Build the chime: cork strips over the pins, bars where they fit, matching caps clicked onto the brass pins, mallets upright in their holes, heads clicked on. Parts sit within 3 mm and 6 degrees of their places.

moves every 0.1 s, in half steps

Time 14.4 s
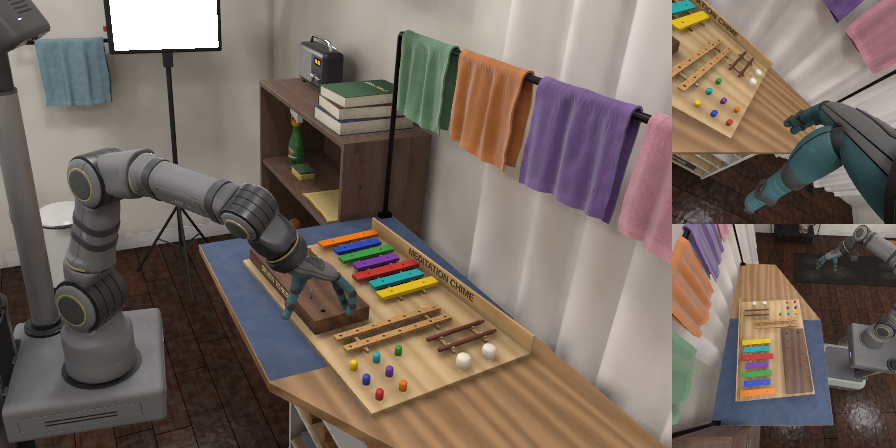C527 R493642454500600500597500526081t513490603i518589604m503590605e403601486

hold
R502496500
R502484500e500484500
R500468500e500468500
R500450500e500454500
R500438500e500450500
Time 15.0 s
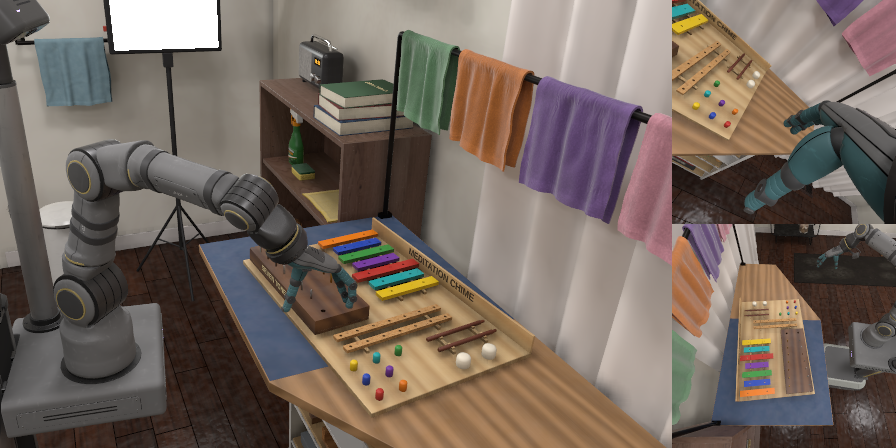C527 R493637454500600500597500526081t513490603i518589604m503590605e403597486

R502440500e502450500
R502446500e500450500
R502452500e500450500
R502450500e500450500
R500452500e500450500
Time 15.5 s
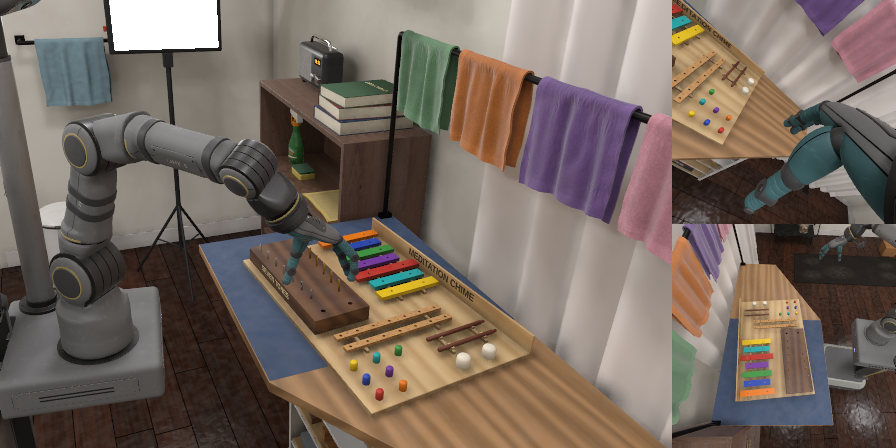C527 R493625454500600500597500526081t513490603i518589604m503590605e403586486

R500452500e500450500
R500450500e500450500
R502450500e500450500
R502460500e500450500
R502474500e498460500
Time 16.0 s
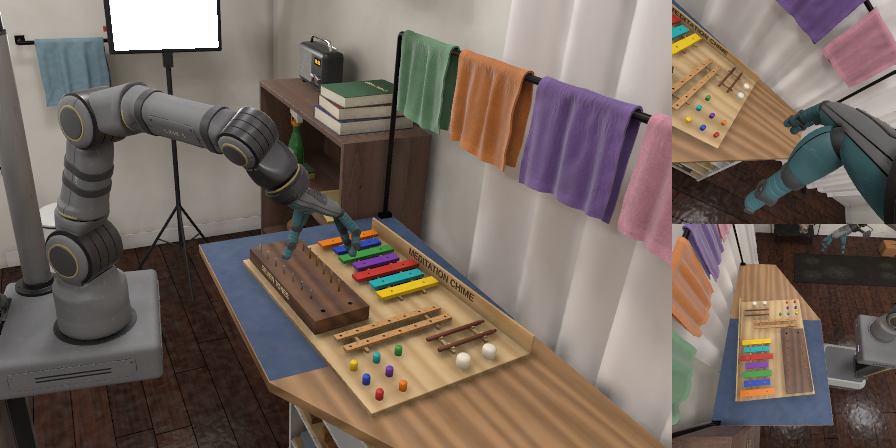C527 R493614454500600500597500526081t513490603i518589604m503590605e403575486

hold
hold
hold
hold
hold
B501500501
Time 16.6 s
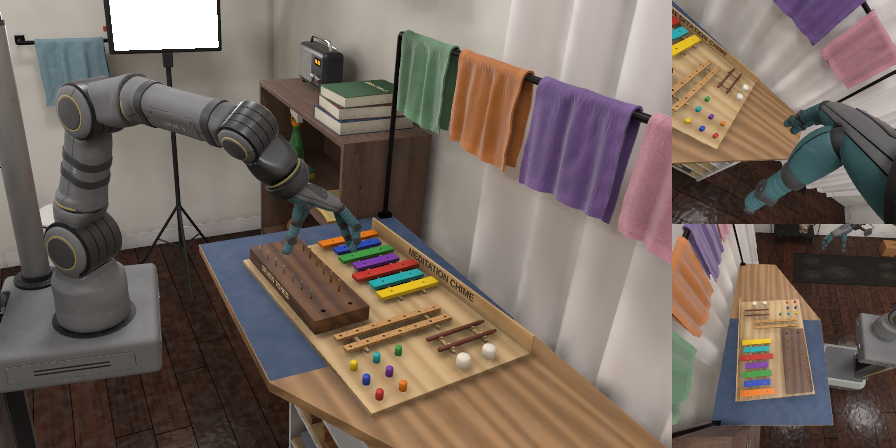C527 R493613454500600500597500526081t513490603i518589604m503590605e403572486

B509499506
R502500500 B522497515
B537496526
B548495535
B557494540
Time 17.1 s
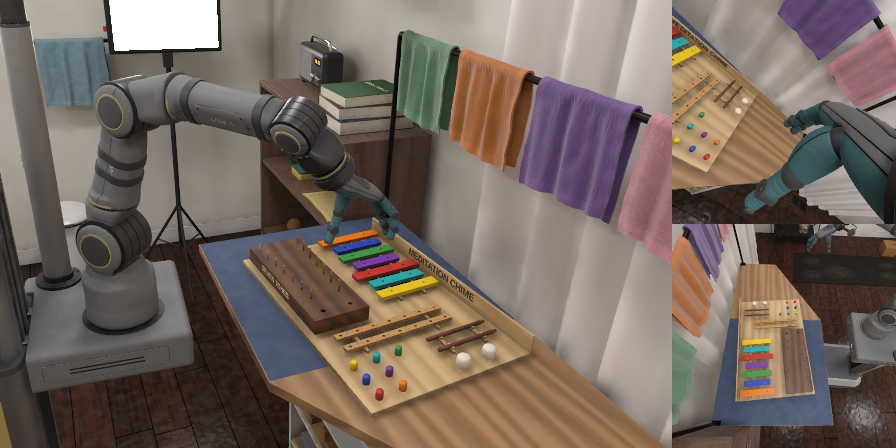C527 R512613467500600500594500534081t513490603i518589604m503590605e416572490

B561494543
B561494543
B557494541
B549495535
B537496526
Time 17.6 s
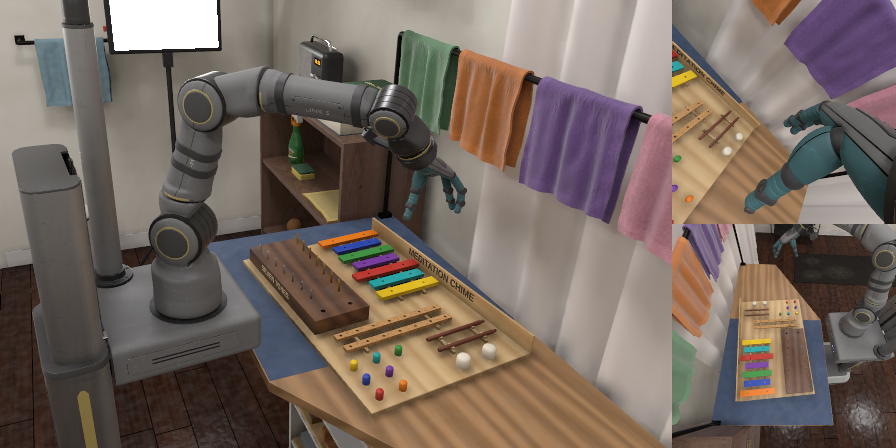C527 R543613493500600500588500547081t513490603i518589604m503590605e445572503

B523497516
hold
hold
hold
hold
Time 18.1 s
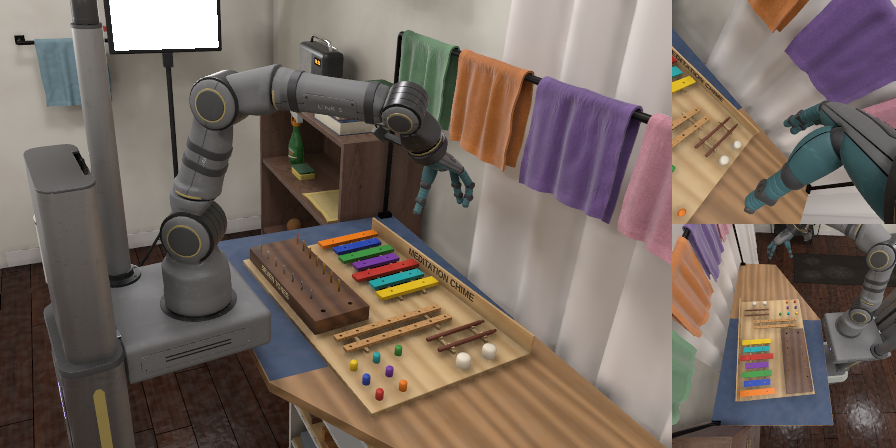C527 R546612496500600500587500549081t513490603i518589604m503590605e451572505

hold
hold
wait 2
Ri499500500m500492500
Ri497500500m500471494
Ri496500500m501454476
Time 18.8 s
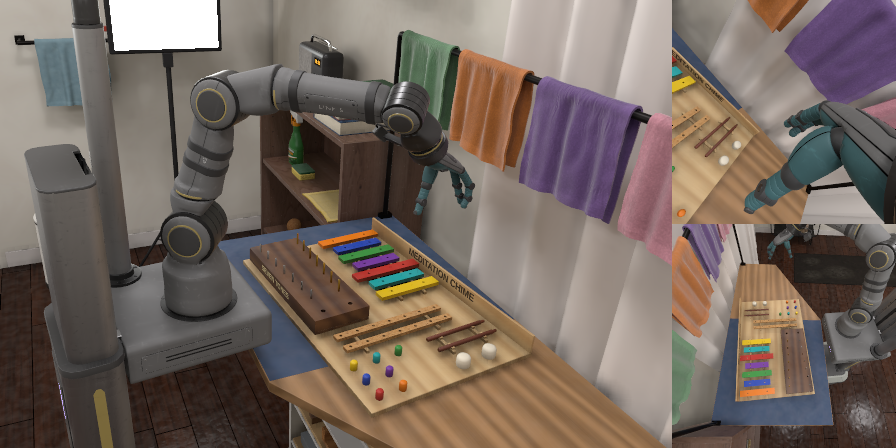C527 R546613496500600500587500549081t513490603i517589604m503578605e451572505

Ri496500500m502458464
Rm503477467
hold
Rm500498493
Rm500499495
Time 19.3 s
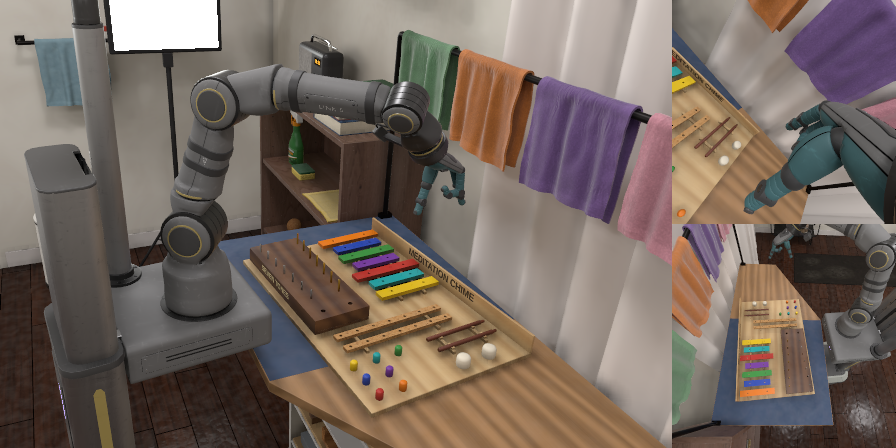C527 R546613496500600500587500549060t513489603i513588604m505537566e451572505

R501502502500498500500t500503501i500496501
R500512508500494500500t500509501i500490501
R496528517500486500500t500511501i500488500
R493550529500476500500t500512500i500491499
R490570541500466500500t500511500i500491499
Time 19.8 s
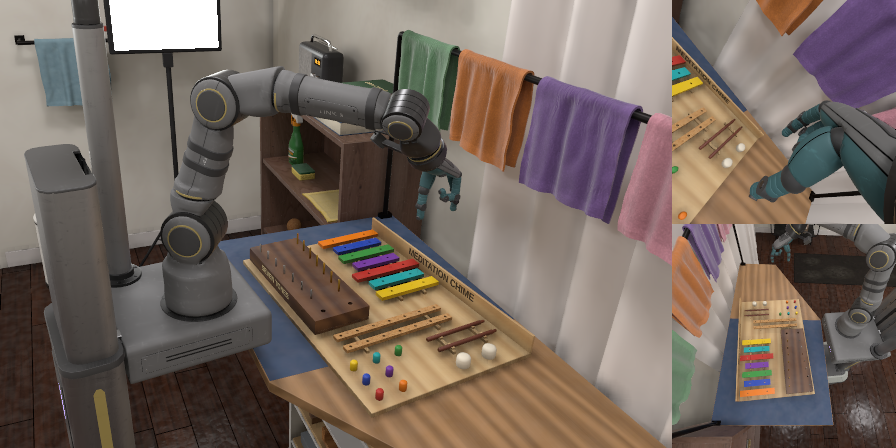C527 R545617499500600500584500555042t513501605i513574605m505536562e450572506

R487590552500454500500t500512500i500489500
R485606558500444500500t500513500i500487500
R484614562500436500500t500511500i500490500
R484616562500432500500t500509500i500495500
R484614562500430500500t500502499i500495499
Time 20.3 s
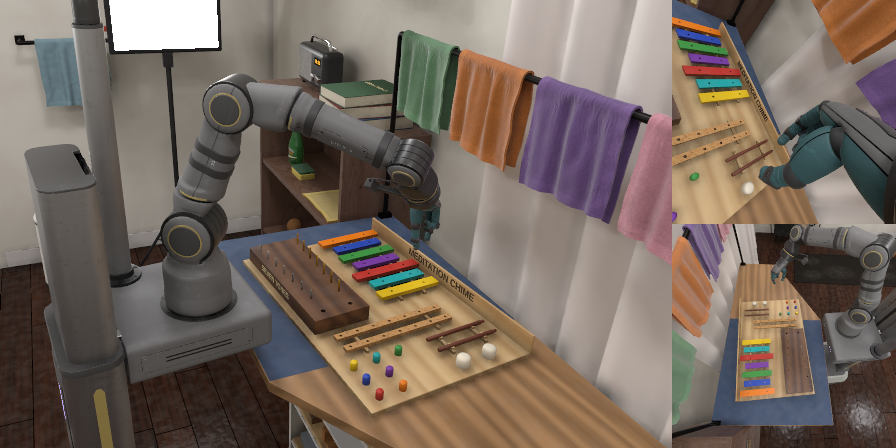C527 R542639511500600500554500584018t513517605i513560605m505536562e456574505

R485612560500428500500t500499500i499500500
R485610560500428500500t499500500i499500500
R485610558500430500500t501514497i502488497m500500499
R485614560500430500500t500503500i500499500m500500501
R485616560500432500500t501509498i501492498m500500499
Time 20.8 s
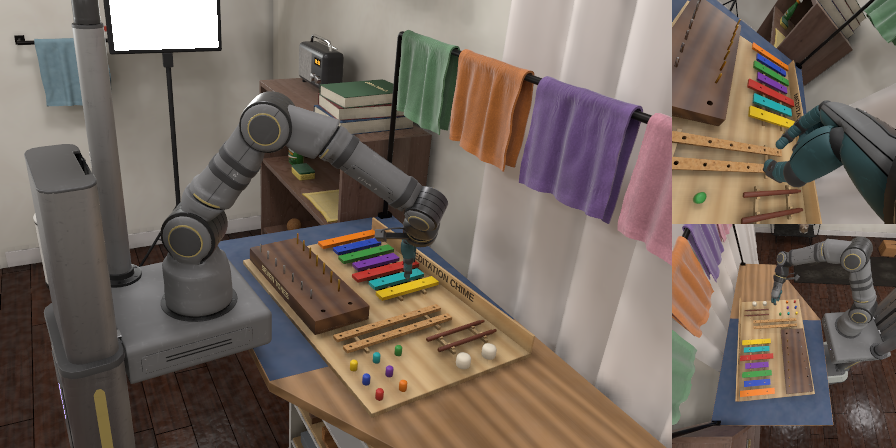C527 R538664525500600500502500600007t513525603i514552604m505536562e471582505

R484618558500434500500t500495501i499506501m500500501
R484612556500438500500
R486602548500448500500
R490586539500460500500i500502501
R494566525500472500500i500501501
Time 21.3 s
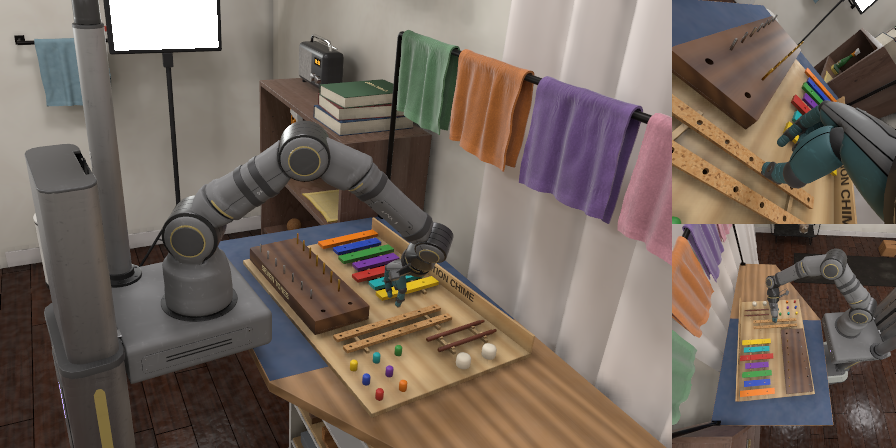C527 R535689536500600500459500591014t513520604i513558605m505536563e486595508

R497546514500482500500
R499526504
hold
hold
hold
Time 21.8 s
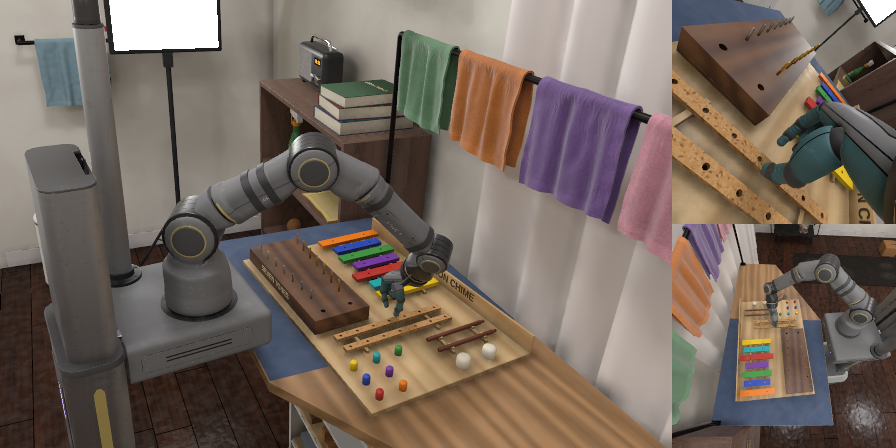C527 R534695538500600500452500588015t513520604i513559606m505536563e489600509

R498512500
R496526499
R496536499
R499536498
R500530498
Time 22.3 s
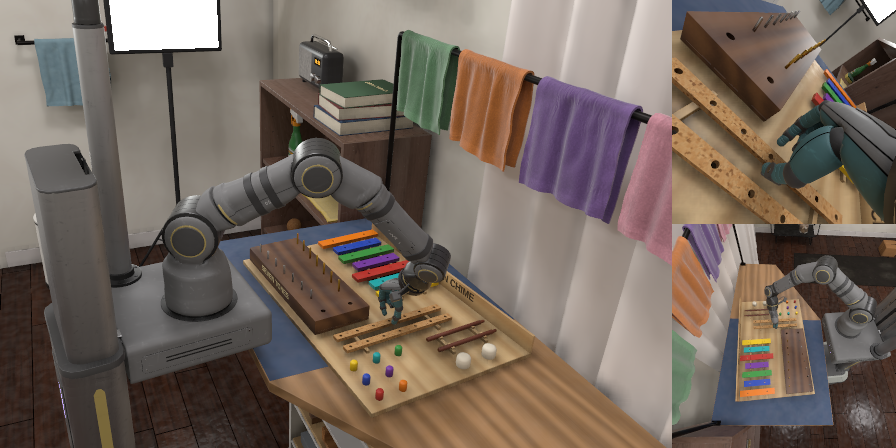C527 R534701538500600500452500588015t513520604i513559606m505536563e491602508

R500522498
R500512500
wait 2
R500500500
hold
Rt500502500i500496500
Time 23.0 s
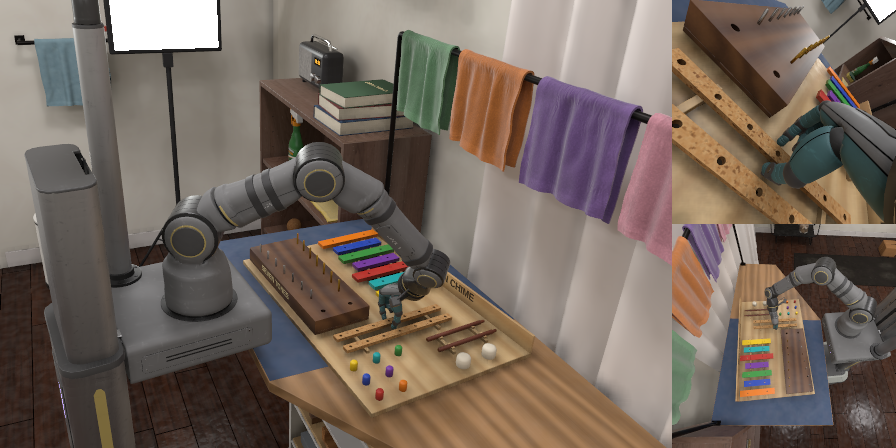C527 R534703538500600500452500588015t513520604i513559606m505536563e492604508

Rt500504500i500494500
Rt500504500i500494500
Rt499504500i500494499
Rt500503500i501494499
Rt500499500i500499500
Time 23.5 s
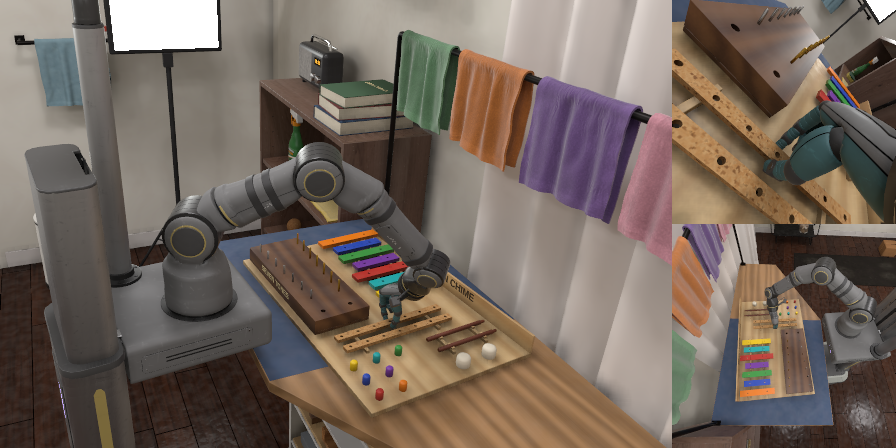C527 R534703538500600500452500588008t513524604i513552605m505536563e492604508

Rt500503499i500496499m500500499
Rm500500498
R500498500t501504499i501496499m500500497
R500486500
R500470502500498500500m500500498
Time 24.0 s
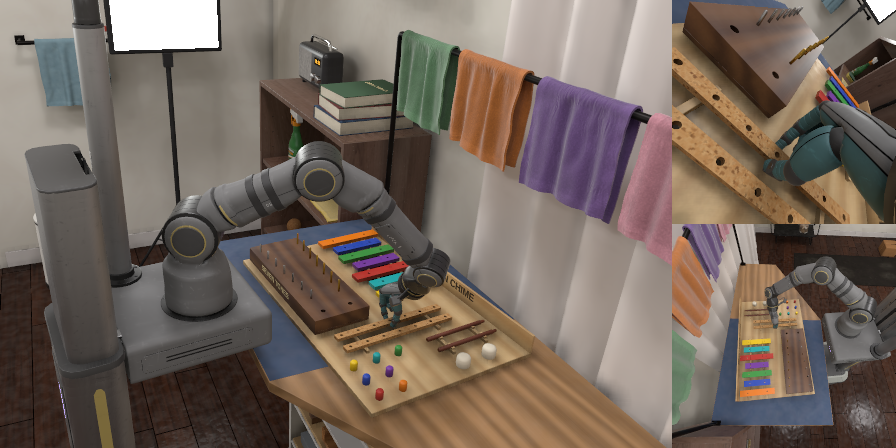C527 R534702538500600500452500588007t513524604i513551605m506536560e492604508

R497450503500490500500t500504499m500500498
R491434510500478500500
R479424526500464500500
R467422543500452500500
R453432556500444500500
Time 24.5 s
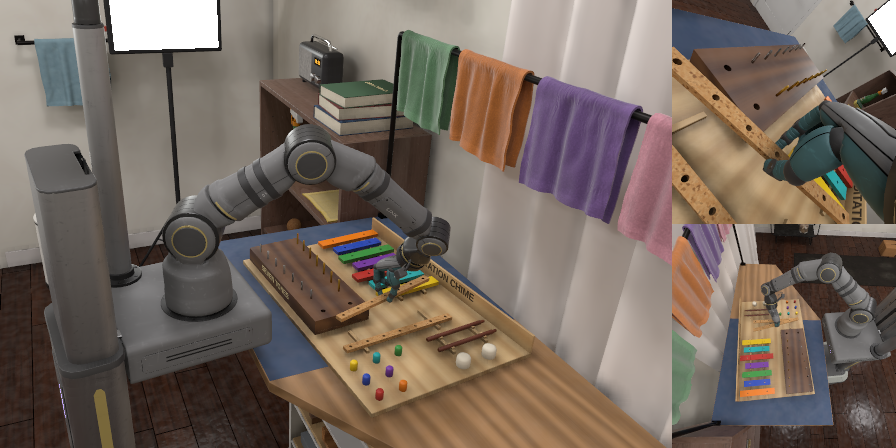C527 R530687543501600500433500574007t513524604i513551605m506536558e487597511

R448446561500442500500
R445460565500442500500
R444468566500442502500
R444476566500442502500
R444482568500442502500
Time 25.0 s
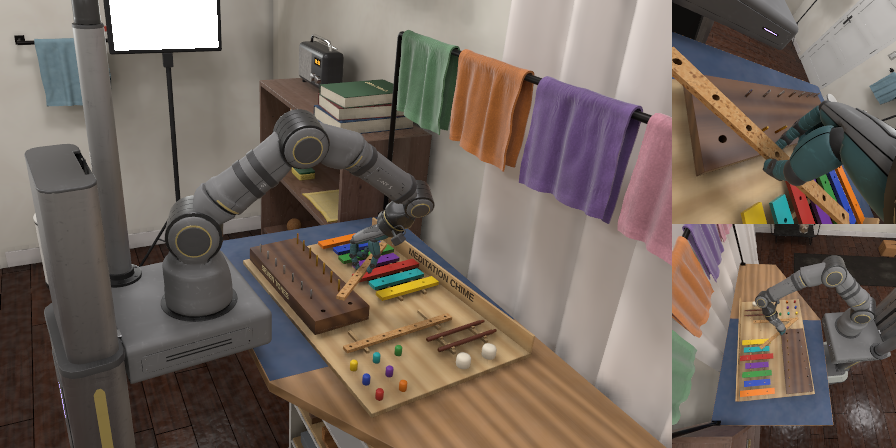C527 R517679557500600500407500538007t513524604i513551605m506536558e483592519

R444486566500442500500
R444490568500442500500
R441494570500442500500e487504552
R441498572500442502500
R438504573500442500500
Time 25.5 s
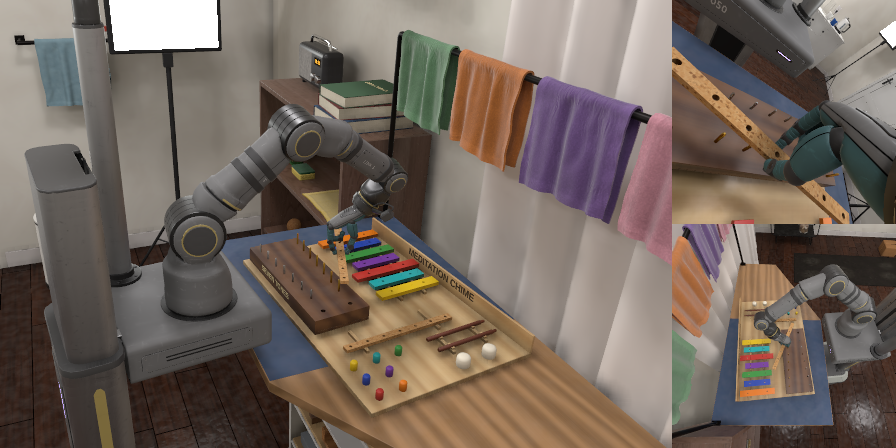C527 R504678573500600500400500494007t513524604i513551605m506536558e480593529

R438510573500444500500
R441518570500450500500
R448526561500456500500
R465532543502468500500
R480532524502480500500
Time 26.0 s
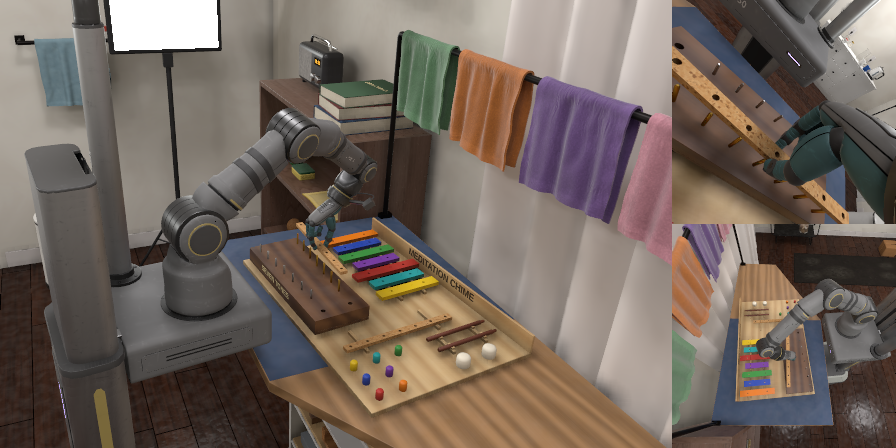C527 R493683586500600500408500460007t513524604i513551605m506536558e478598541

R492522508500490500500
hold
hold
hold
hold
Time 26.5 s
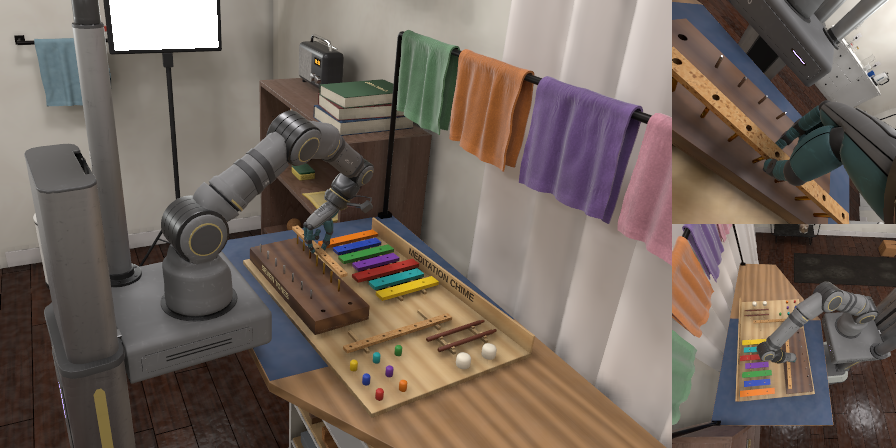C527 R492685587500600500409500458007t513524604i513551605m506536558e479600542

hold
hold
R502498499
hold
hold
Rt501503500i500496499
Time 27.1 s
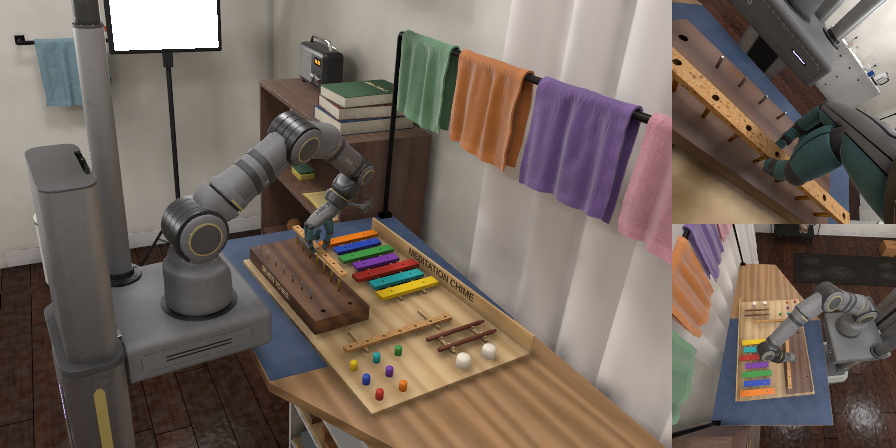C527 R492685586500600500409500458007t513524604i513551605m506536558e479600542

hold
R500498498
R500500498
R499504496502502500500
R499506496
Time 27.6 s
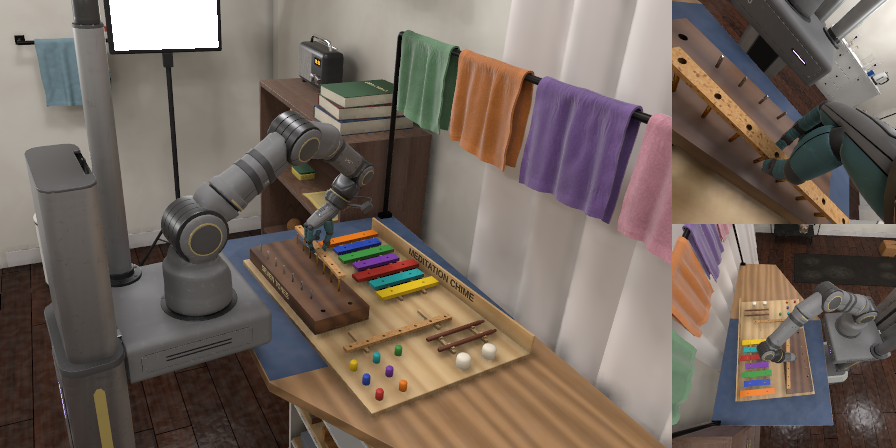C527 R492685586500600500409500458007t514524605i513551605m506536558e479600542

R497508495502504500500
R497508497501502502500
R499508498
R500508498
R500508498
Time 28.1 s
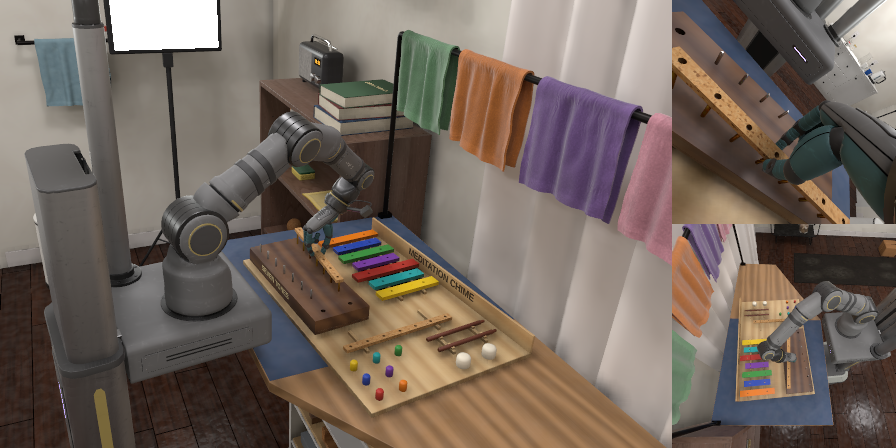C527 R492687586499600501409500459007t514524605i513551605m506536558e479600542

R500508498
R500510498
R500514498
R500516498
R500516498t499504499i500496499
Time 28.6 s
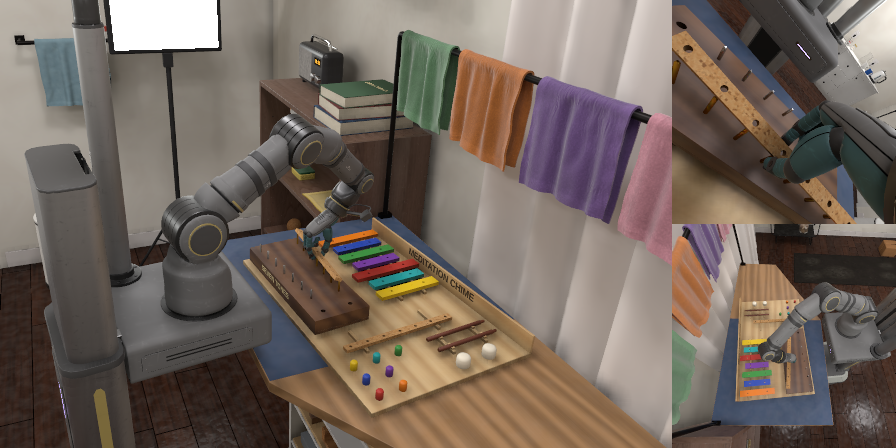C527 R491690586499600501409499459003t514526604i513548605m506536558e480602542

R502512500
R502512500t499501501i500501501m500500504
R500514500t499503501i500498501
R500514498
R500514498t500506500i501495500
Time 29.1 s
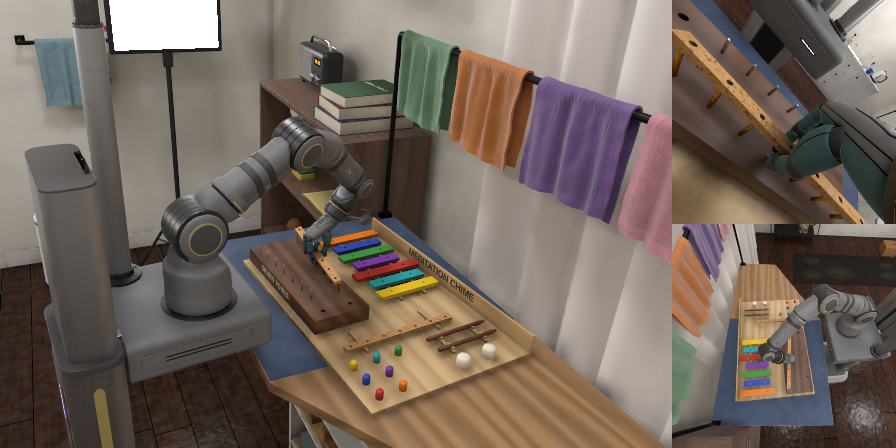C527 R491693586499600501409500459000t512529605i513547606m506536560e481603543

R500512498t500506500i500499500
Rt501504499i501496499
R502500500t501505498i501494498m500500501
Ri501495498m500500501
Rm499500500
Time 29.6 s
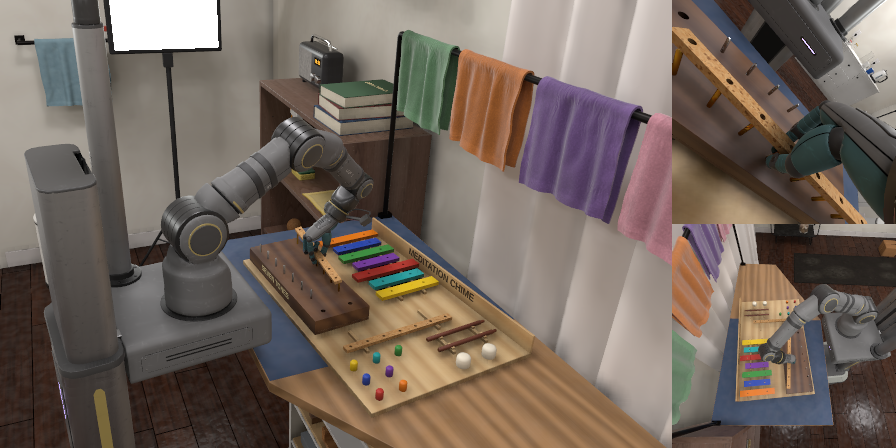C527 R491693586499600501409500459000t513530605i514545605m506537559e481603543

Ri500497499
hold
hold
hold
R500494498t500503499m501500500
R500490498t500501500i500499500m501500500
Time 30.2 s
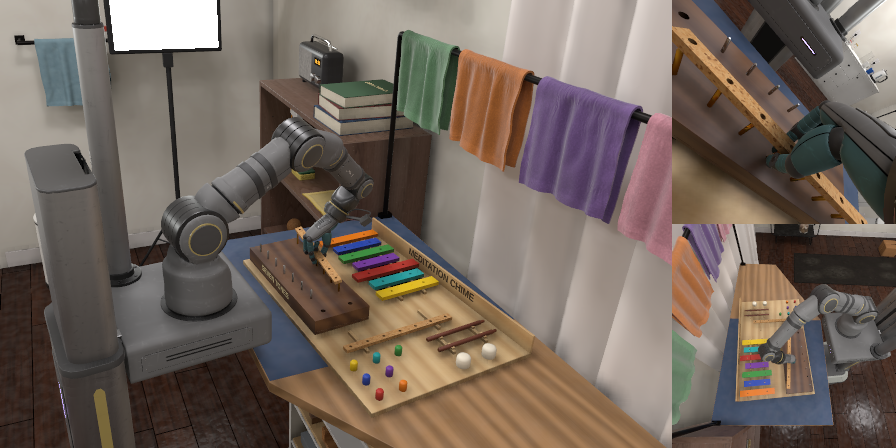C527 R492693586499600501409500459000t513530605i514545606m505537558e481603543

R500488498t500499500i500501500m499500500
R500486498t500499500i500501500m499500500
R500486498t500498500i500502500
R500486500t500497500i499503500
R500488500t500495500i499507500m500500501
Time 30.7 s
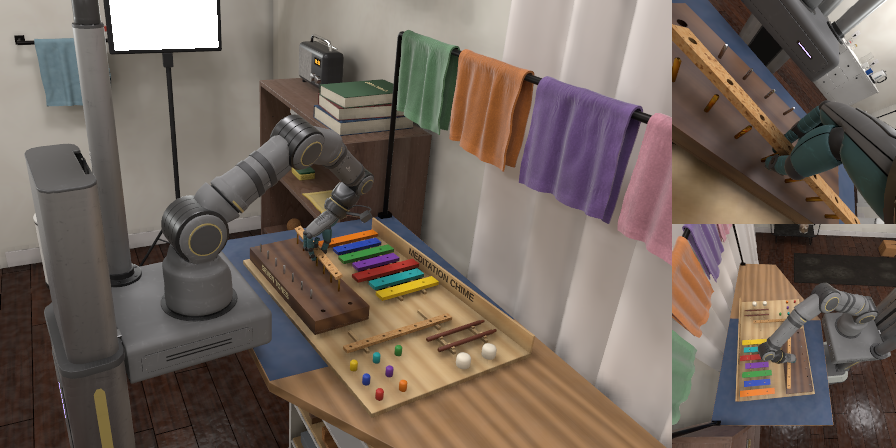C527 R491690586499600501409499459001t513528605i513547606m504537558e480602542

R502488500t500495500i499508500m501500502
R502488499m501500503
R502488499t500499500i500503500
R500490498m500500502
hold
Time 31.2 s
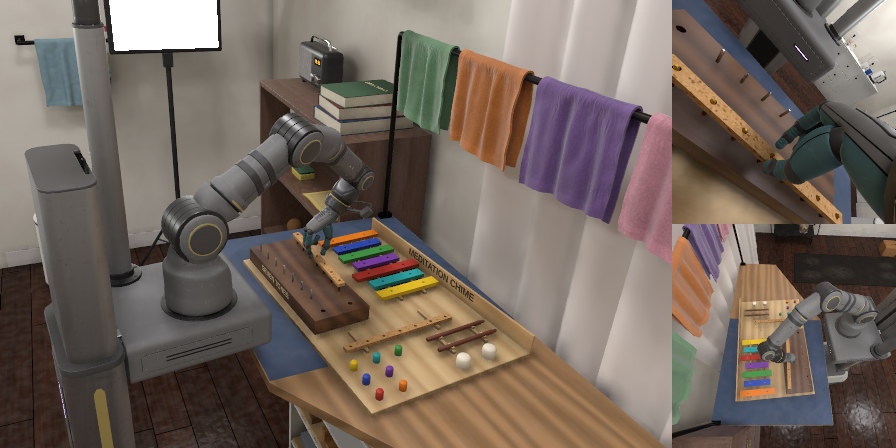C527 R492688586499600501409500459009t512523605i513554606m506537561e480601542

hold
hold
Rt500505500i500496500
Rt500507500i500494500
Ri500494500
Rt500506500i501494500
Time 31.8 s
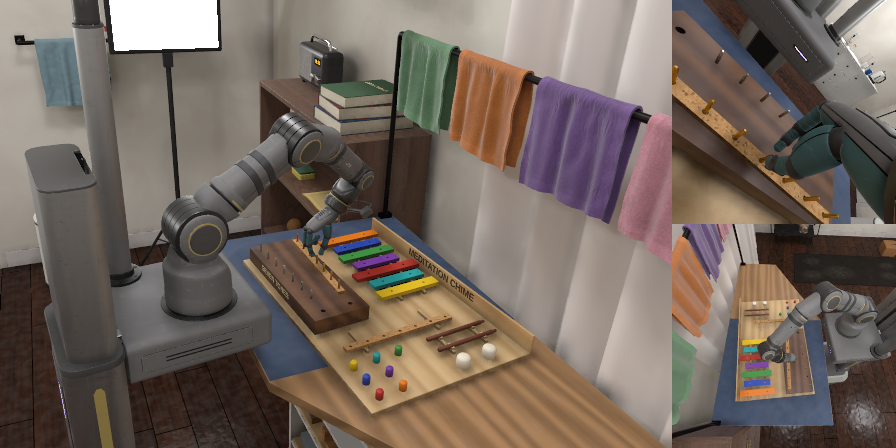C527 R492687586499600501409500459001t513529605i513549606m505537562e480601542

Rt500506500i501494500
Rt500506499i501494499
Rt500504499
R500496498t500504498i500496498m500500498
R500494498t500505499i500496499m500500497
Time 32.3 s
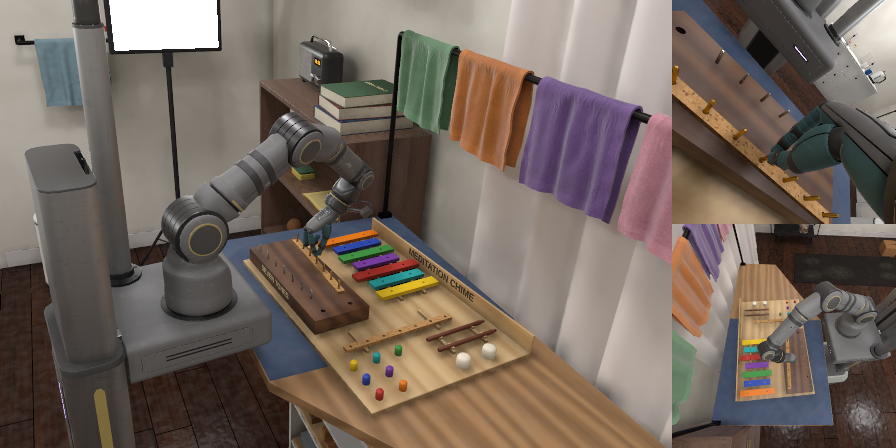C527 R492687586499600501409500459000t513535604i514542605m505537562e480601542

R500492498
R500492500m500500498
Rt501504499i501496499
R500496500
hold
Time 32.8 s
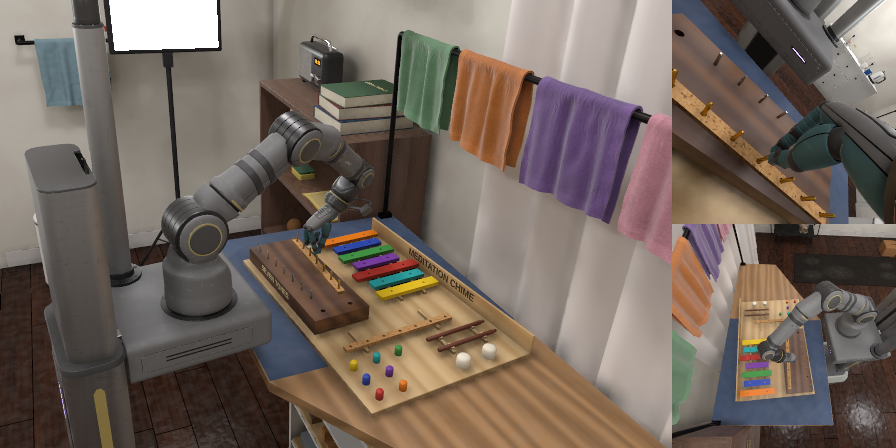C527 R491686586499600501409500459000t512535605i514543606m505537558e479600542

Rm500500501
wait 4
Rt501504499i500497499
hold
hold
Rt501504498
hold
hold
Rt501505498i501497499
R500498498m500500499
R500486498t501501499i501501500m500499500
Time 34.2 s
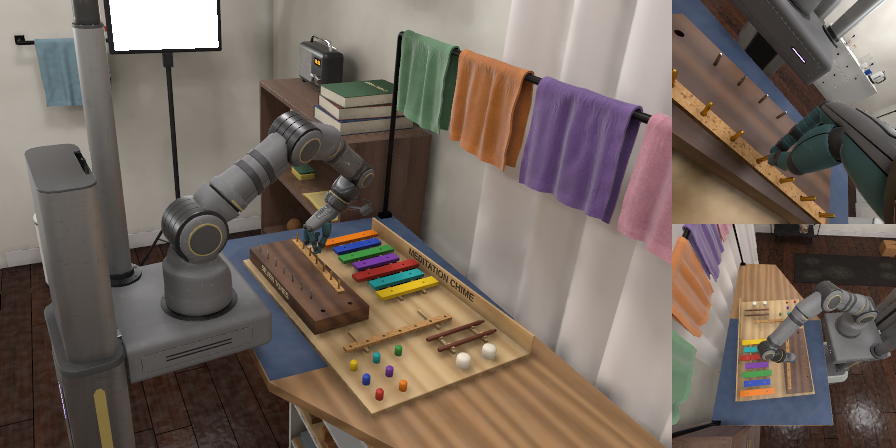C527 R491686586499600501409499459000t512534604i515542605m505537559e479600542

R503474497t501493500i499510501m500500502
R515472481500510500500t500486500i498517501m500500503
R533484457500524500500t500487500i498519501
R554496433500540500500i499513499
R566502416500552500500i499505499m500500501
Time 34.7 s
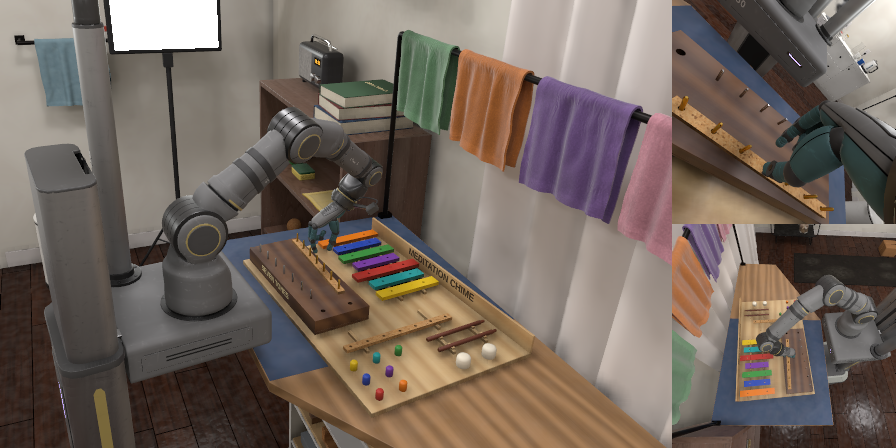C527 R496682580499600501404500471015t512520604i513559606m505537562e480597536

R572504409500560500500
R572504409500566502500
R572506411500566502500
R571506415498566500500t500501500
R569508414498566500500
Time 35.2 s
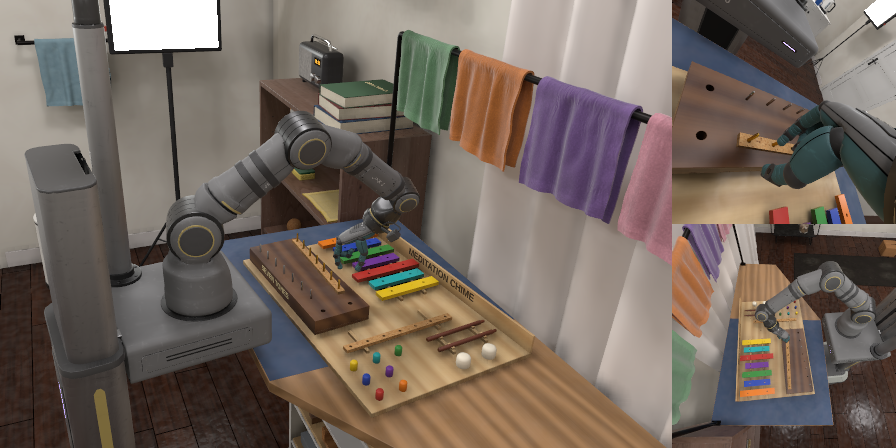C527 R512683561499600501402499519017t512519604i513560606m505536562e484595523

R566510416498568500500
R566512416500568500500
R569514414500566500500
R571518415500564500500
R571522413500564500500e516520461
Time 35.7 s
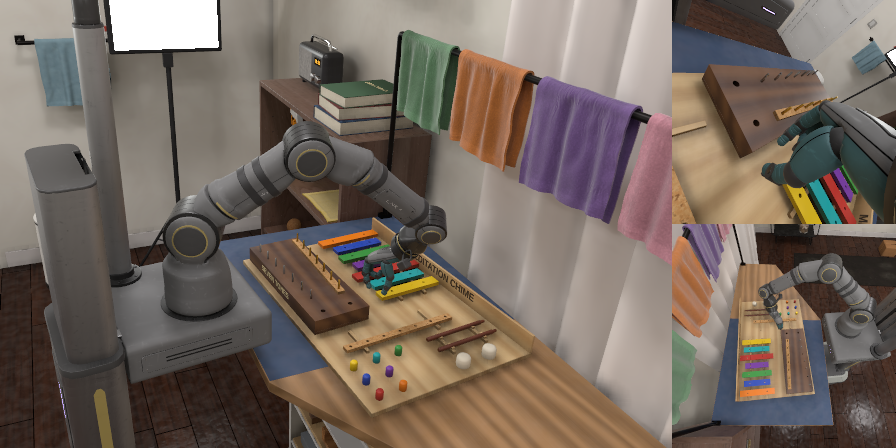C527 R528686542500600501424499565016t512520604i513560606m505536562e487596511

R563528421498556500500e517524465
R554530431498548500500e516526469
R539534452498534500500e515526475
R524534471500524500500e512522484
R511526488
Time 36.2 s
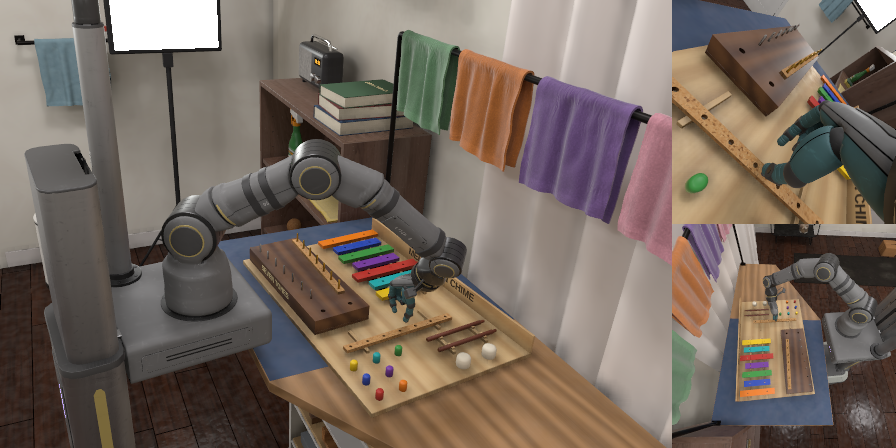C527 R539693529499600500450500586016t512520604i513560606m505536562e491602505

hold
hold
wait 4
R500500502
hold
hold
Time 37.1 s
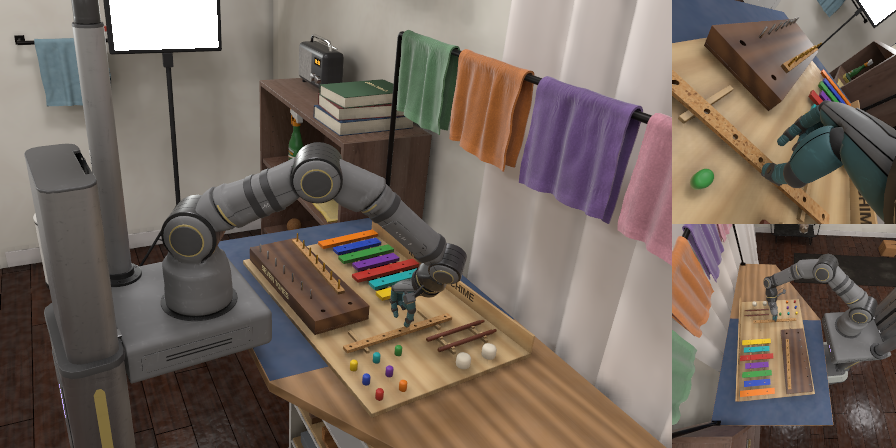C527 R539695529500600500451500587016t512520604i513560606m505536562e491603505

hold
R498514500
R498528500
R498536500
R500534500500502498500
R500528500
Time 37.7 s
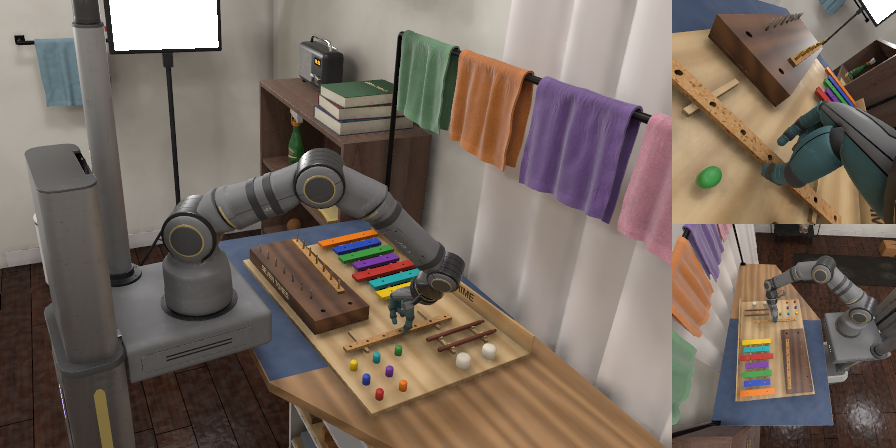C527 R539700529500600500452500587016t512520604i513560606m505536562e493606504

R500522498
hold
R500506500
hold
hold
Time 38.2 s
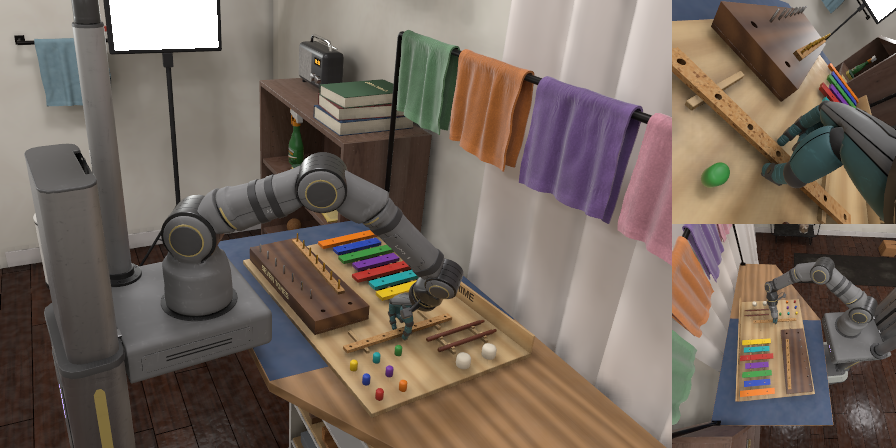C527 R539703528500600500452500588016t512520604i513560606m505536562e493607504

hold
Rt500502500i500496500
Rt500505500i500494500
Ri500494500
Rt500504500i500494500
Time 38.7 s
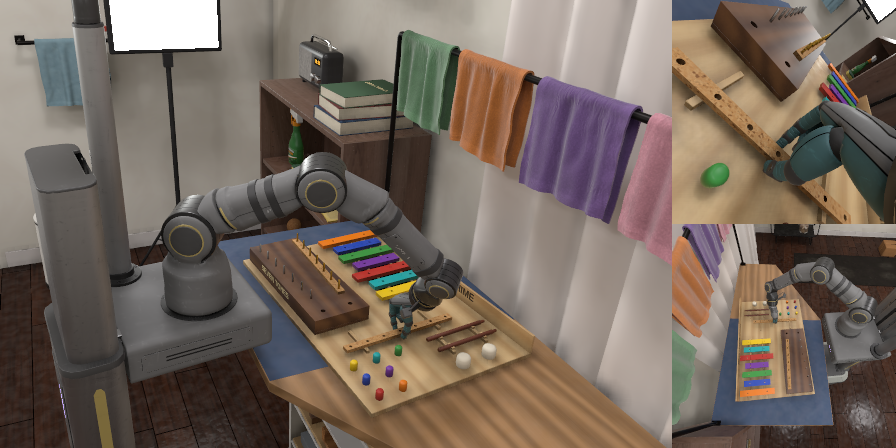C527 R539703528500600500452500588009t512524604i513554606m505536562e493607504

Rt500504500i500494500
Rt500504500
Rt501503499i501495498m500500499
Ri501495498m500500498
R500498498i501495498m500500497
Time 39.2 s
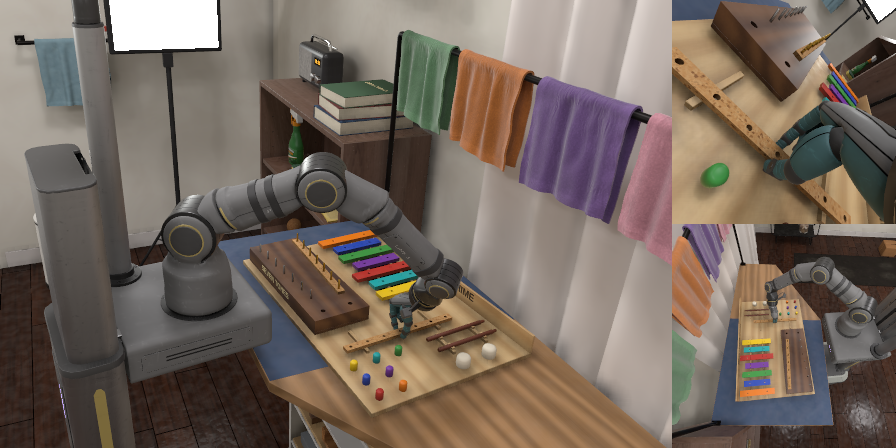C527 R539703528500600500452500588007t513524604i513551606m505537561e493607504

R500486500
R500470500500498500500t500504499m500500497
R495450505500490500500
R487434509500480500500
R467426525500466500500
